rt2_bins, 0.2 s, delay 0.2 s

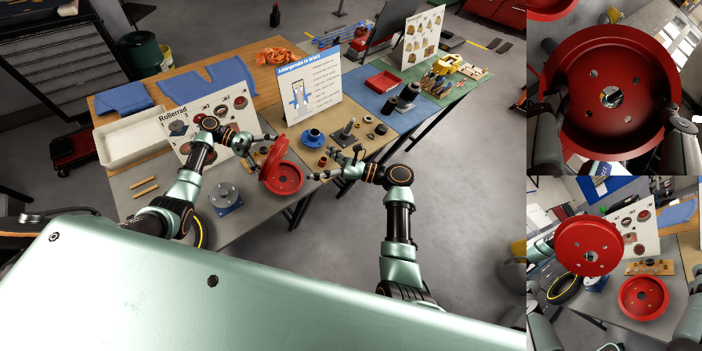R 530 -71 260, 25 93 -26, 87 -33 -36, 126, tips 0 -102 126, 12 102 129, -12 102 129. L 511 74 257, -12 -97 -22, 61 -25 75, 121, tips 0 66 148, 12 -72 147, -12 -72 147. Base. Camera 120 16 797, 50 12 -86, 23 -97 0

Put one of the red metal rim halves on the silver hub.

0 127 131 129 138 135 126 0 128 128 128 128 128 128 128 128 128 133 107 129 114 128 128 0 128 128 128 128 128 128 128 128 128 128 128 128
